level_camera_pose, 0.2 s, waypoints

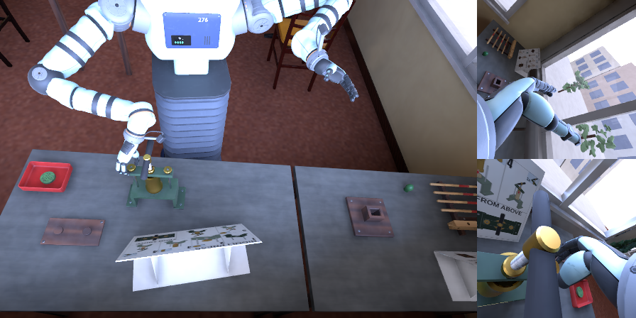R -261 860 496, 0 100 0, -58 -1 -82, 32, tips 12 17 105, 21 61 106, 6 61 105. L 341 477 567, -11 -17 -98, -92 -35 17, 81, tips 13 10 103, 18 -89 104, 3 -89 105. Base. Camera 1094, 11 83 54, 99 -13 0
R435715374500600500442499418032t500500500i500500500m500500500 L585619392489483402408465517081t500500500i500500500m500500500 B500500500

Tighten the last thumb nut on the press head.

R435715374500600500450500413032t500499500
